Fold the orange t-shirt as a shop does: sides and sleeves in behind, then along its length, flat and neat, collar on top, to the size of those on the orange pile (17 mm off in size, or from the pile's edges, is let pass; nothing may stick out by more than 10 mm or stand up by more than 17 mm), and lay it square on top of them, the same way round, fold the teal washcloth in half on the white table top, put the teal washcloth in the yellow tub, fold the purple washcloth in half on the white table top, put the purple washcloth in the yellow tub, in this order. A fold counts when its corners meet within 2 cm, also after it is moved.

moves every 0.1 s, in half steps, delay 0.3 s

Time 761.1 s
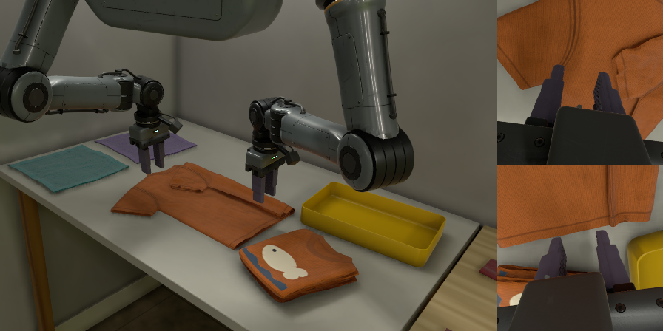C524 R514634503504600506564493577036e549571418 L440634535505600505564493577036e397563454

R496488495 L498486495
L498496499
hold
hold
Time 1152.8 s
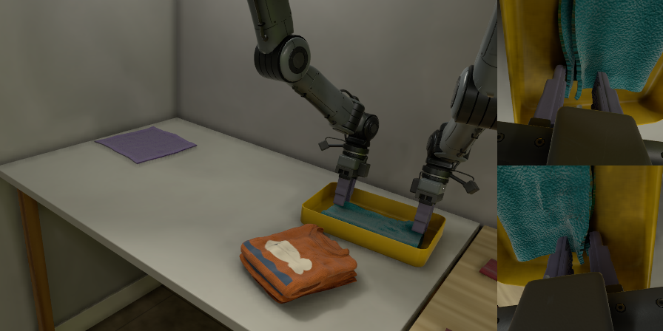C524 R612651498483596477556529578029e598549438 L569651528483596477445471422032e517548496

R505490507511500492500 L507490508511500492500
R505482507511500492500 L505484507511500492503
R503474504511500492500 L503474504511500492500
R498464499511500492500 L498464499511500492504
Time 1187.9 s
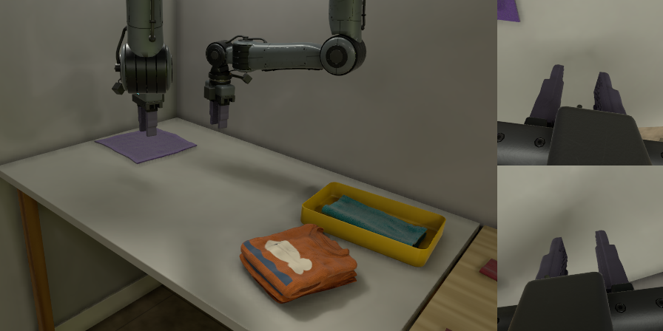C524 R482620587500600500442500582034e560553543 L433620562500600500558500418036e450553474

hold
R500502500 L500502500
R500512500e500512500 L500512500e500512500
R500528500e500528500 L500528500e500528500
R500542500e500540500 L500542500e500540500
R500550500e499542502 L500550500e500542500
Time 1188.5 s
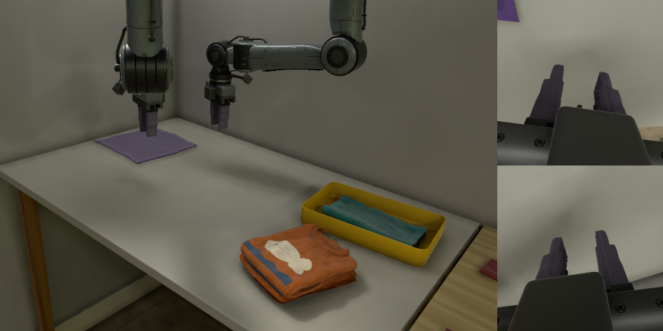C524 R482620587500600500442500582034e560553543 L433620562500600500558500418036e450554474

R500548500e499542502 L500548500e502542501
R500542500e500542500 L500544500e502540501
R500542500e500540500 L502542501e500540500
R500538500e500540500 L500536500e498540499
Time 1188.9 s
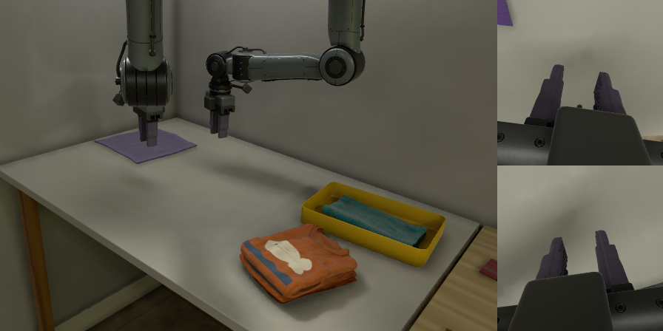C524 R482629587500600500442500582034e560560543 L433629562500600500558500418036e450561474

R500538500e500540500 L498538499e498540499
R500538500e500540500 L500538500e500540500
R500532500e501540498 L500532500e501540498
R500518500e501532498 L500518500e501532498
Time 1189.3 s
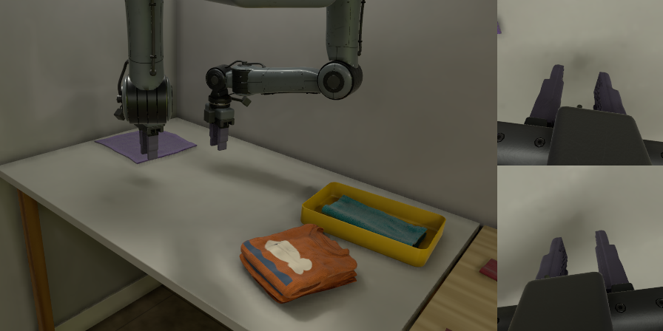C524 R482638587500600500442500582034e560569543 L433638562500600500558500418036e450570474

hold
R500500500
hold
hold
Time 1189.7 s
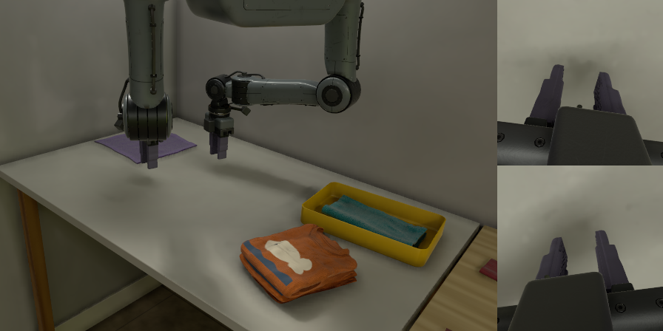C524 R482645587500600500442500582034e560578543 L433645562500600500558500418036e450578474

hold
R492500516500498500500 L496500512500498500500
R482500536502496501500 L492500525502496501500
R467498560503494504500 L483498543504492502500
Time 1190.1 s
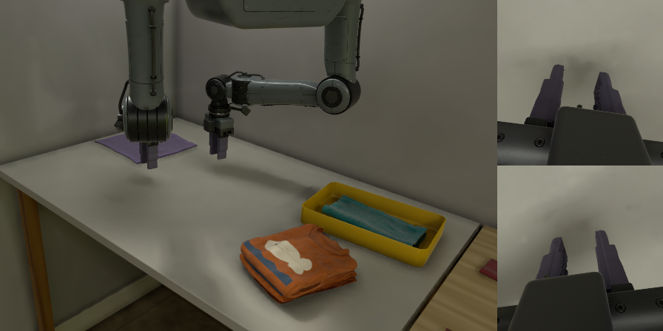C524 R482645587500600500442500582034e560578543 L433645562500600500558500418036e450578474

R460498574503490504500 L478498552503490504500
R455498583503490504500 L475500557503490504500
R455498585504490502500 L477500558503490504500
R455500583505490503500 L478500556504490502500
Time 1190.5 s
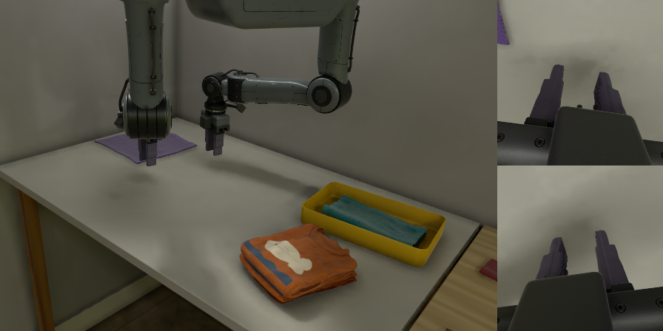C524 R477645596499600501439498579034e555578546 L430645568499600501561502421036e449578478

R456504581504488505500 L478502556505490503500
R456512581504490505500 L479512554504490505500
R459518576504490505500 L481520551504490505500
R469518561 L484518539504492502500
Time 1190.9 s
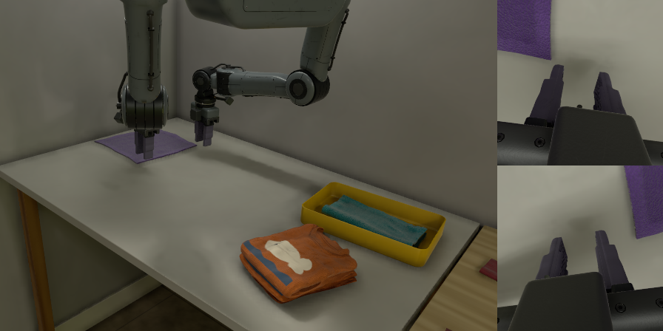C524 R466645617496600504432495573034e539577561 L424645583496600504568505427036e445577493

R480514539502496501500e469484529 L490514524502496501500
R489508517 L495508511502498501500
hold
hold
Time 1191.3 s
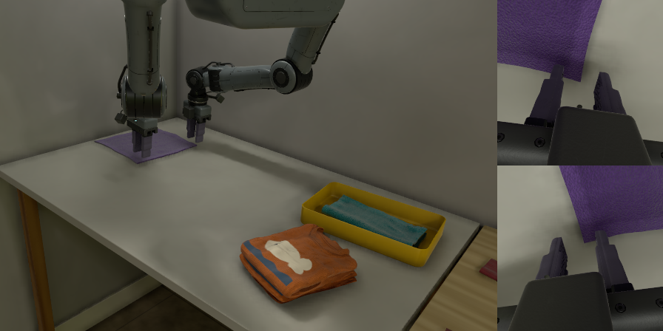C524 R459648630494600505429492570034e531574571 L421648591494600506572508431036e443575501

hold
hold
L500500500
R500504500 L500502500
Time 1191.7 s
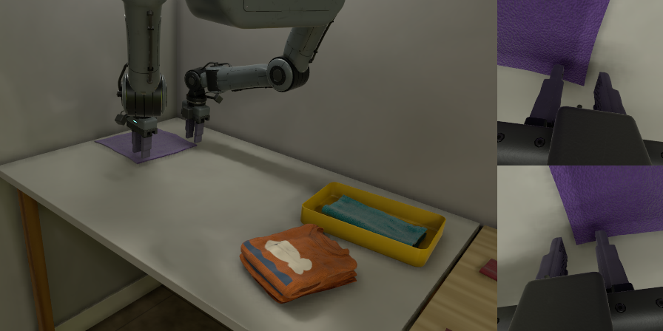C524 R458649631494600506428492569034e529572572 L421649592494600506572509431036e443574502

R498508499 L499508497
R498510499 L499512497
R499514497 L497516496
R499518497 L498516499
R498518499 L498518499
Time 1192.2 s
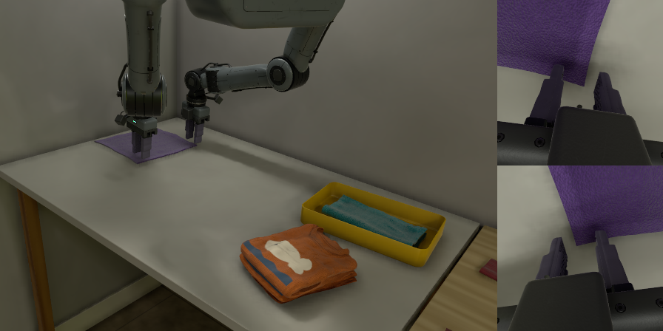C524 R458650631494600506428492569034e529572573 L421650592494600506572509431036e443574502

R500516500 L498516499
R500512500 L500512500
R500508500 L500508500
R500504500
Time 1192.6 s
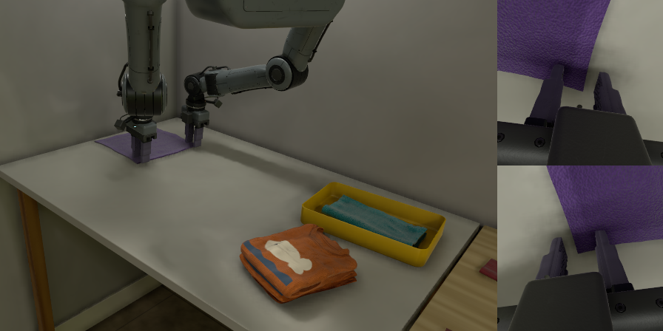C524 R458654631494600506428492569034e528572574 L420654591494600506572509431036e443574503

hold
hold
hold
hold
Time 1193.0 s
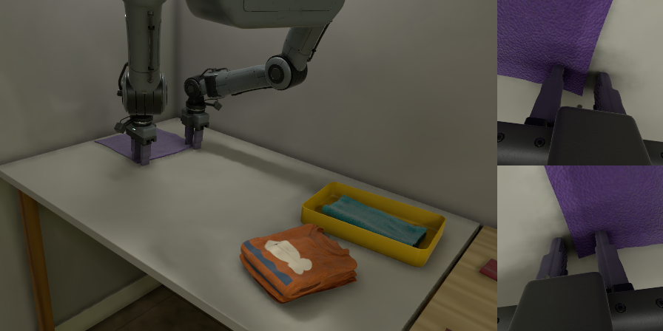C524 R458655631494600506428491569034e528572574 L420655591494600506572509431036e443574503

R501502498
hold
R501502498
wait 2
R500502500500500500495 L499502502500500500495
R496504503502500501500 L495504504
R494504504503500504490 L495504506501500503489
R492504507 L492504507503500504500
R494502508503500504494 L491502509504500505483
R491502509 L492502507
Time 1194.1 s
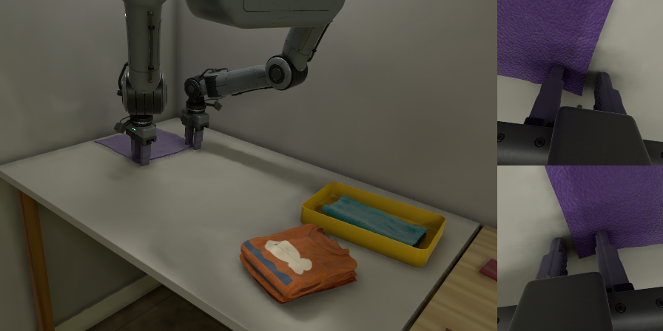C524 R458655631494600506428491569034e528572574 L420655591494600506572508431037e443574504

R495500504504500502495 L494502504503498504494
R495502504504500502500 L496502503504500502500
R496504503503500504496 L496504503504500502495
R495502504 L495502502
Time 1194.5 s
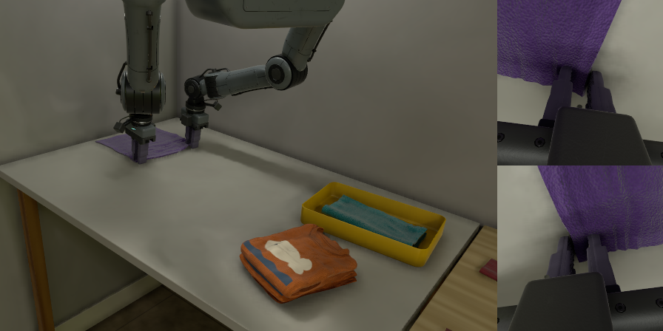C524 R456655632492599508428489569019e528572574 L419655593492599507572511431020e442574504

R498504504502500501497 L497504501501500503497
R496504503502500501500 L497504501503500504500
R500504500501500503500 L498504499
hold
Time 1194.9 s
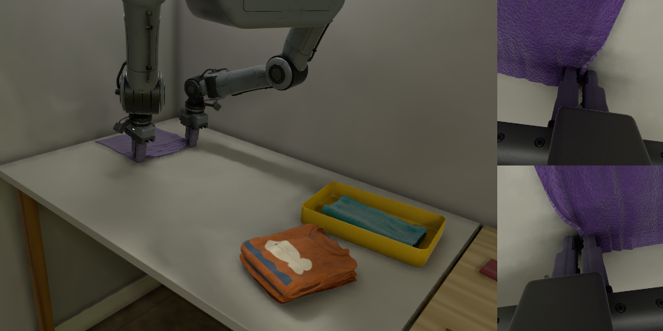C524 R456655633490599510428486568010e528572574 L418655594490599510572514432010e442574504

R500506500 L499506497
R500506500500500500490
hold
hold
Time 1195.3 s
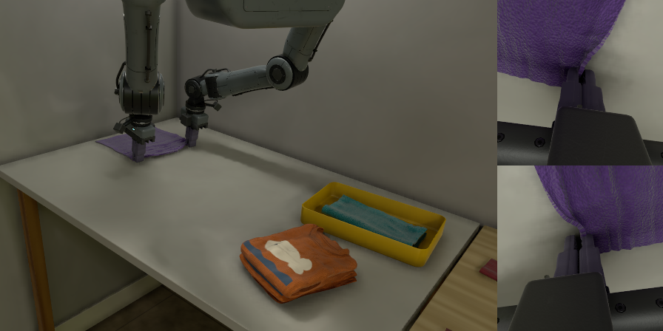C524 R455655633488599510428484568006e529572574 L417655594489599511572516432005e442574504

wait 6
R502506496
hold
hold
hold
hold
hold
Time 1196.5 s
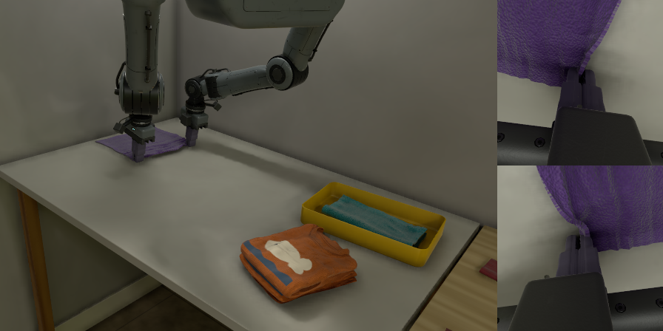C524 R455655633488599511429484568003e529572574 L417655594489599511572516432005e442574503

hold
hold
hold
L501508498
L501506498
hold
hold
hold
hold
hold
hold
R502508496
hold
R502506496
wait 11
L500508496
hold
L500506496
hold
hold
hold
hold
hold
hold
hold
R502508496
hold
hold
R502500496500500500500 L502500496499502502500
R504494497504502502500 L504494497501502503500
R504488497504502505500 L504488497504500505500
R505484496506500505500 L505484496506500505500
R507484495506500505500 L506484492505500507500
